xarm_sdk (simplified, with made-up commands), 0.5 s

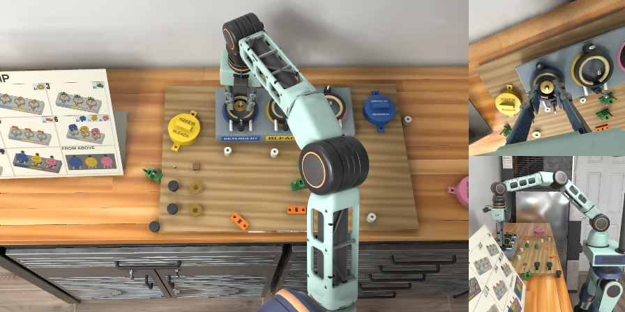R 612 154 107, 1 0 -100, -8 -100 0, 30. Base. Camera -56 188 1239, 42 -1 -91, -1 -100 1
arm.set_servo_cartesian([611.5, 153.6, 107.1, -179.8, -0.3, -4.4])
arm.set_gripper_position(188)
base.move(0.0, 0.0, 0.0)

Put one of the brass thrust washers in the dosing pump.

arm.set_servo_cartesian([611.5, 154.4, 107.0, -179.7, -0.3, -4.3])
arm.set_gripper_position(251)
